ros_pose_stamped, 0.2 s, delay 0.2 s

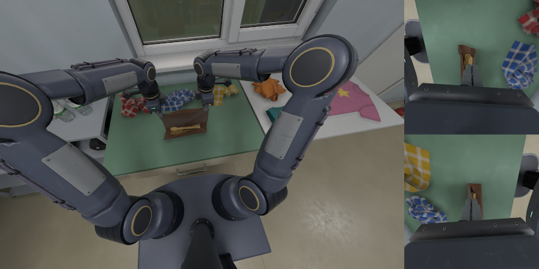R 463 -105 928, 0 -1 -100, -100 0 0, 2. L 464 111 929, 0 0 -100, 100 0 0, 2. Base. Head -10 60. Camera 38 -12 1432, 49 -9 -87, -18 -98 0
right_pose: {position: {x: 0.4634, y: -0.1048, z: 0.9284}, orientation: {x: 0.706, y: -0.708, z: 0.002, w: 0.002}}
right_gripper: {position: 0.0018}
left_pose: {position: {x: 0.4640, y: 0.1109, z: 0.9287}, orientation: {x: 0.709, y: 0.705, z: 0.000, w: 0.002}}
left_gripper: {position: 0.0017}
base: {forward: 0.0000, left: 0.0000, turn_left: 0.000}
head: {pan: -0.178, tilt: 1.051}

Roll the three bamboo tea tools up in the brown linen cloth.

right_pose: {position: {x: 0.4624, y: -0.1045, z: 0.9297}, orientation: {x: 0.706, y: -0.708, z: 0.002, w: 0.002}}
right_gripper: {position: 0.0029}
left_pose: {position: {x: 0.4631, y: 0.1108, z: 0.9301}, orientation: {x: 0.709, y: 0.705, z: 0.000, w: 0.001}}
left_gripper: {position: 0.0028}
base: {forward: 0.0000, left: -0.0001, turn_left: 0.000}
